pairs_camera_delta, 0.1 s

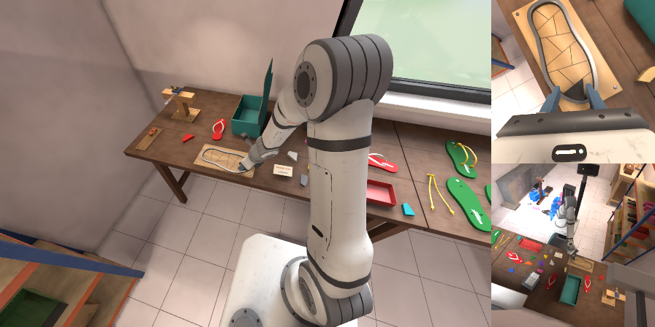R -4 4 802, -36 29 89, 65 -61 46, 50. Base. Camera 685, 0 -60 -80

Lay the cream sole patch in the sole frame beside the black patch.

position x=+14 y=-14 z=-13 rotation rx=+0.7 ry=+0.9 rz=-3.8 | base forward=+0 left=+0 turn_left=+0.0
